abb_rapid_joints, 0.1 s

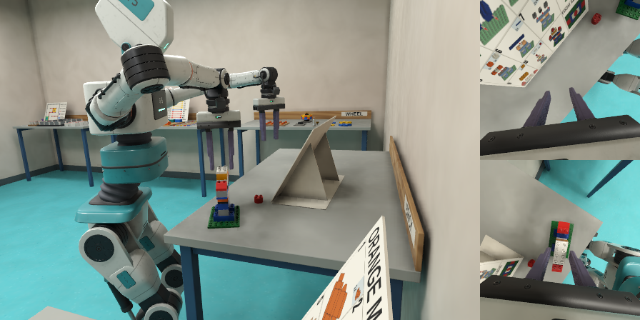R joints 119 52 -108 123 -72 85 -22, 363 -201 172, 0 0 -100, -100 0 0, 48. L joints 104 32 -96 74 -79 95 -24, 551 200 188, 0 0 -100, -91 -41 0, 48. Torso joints 331. Base. Camera 424 -1183 411, 0 97 -22, 100 -1 -5
T_ROB_R: MoveAbsJ [119.5,51.5,-108.4,123.4,-72.1,84.6,-21.7], vmax, fine, tool0;
T_ROB_R: g_MoveTo 47.6;
T_ROB_L: MoveAbsJ [104.0,31.6,-96.2,74.2,-78.9,94.5,-23.6], vmax, fine, tool0;
T_ROB_L: g_MoveTo 48.5;
Set_torso [331.5];
Set_base [0.0,0.0,0.0];

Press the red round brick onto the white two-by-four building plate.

Set_base [0.1,0.1,0.0];
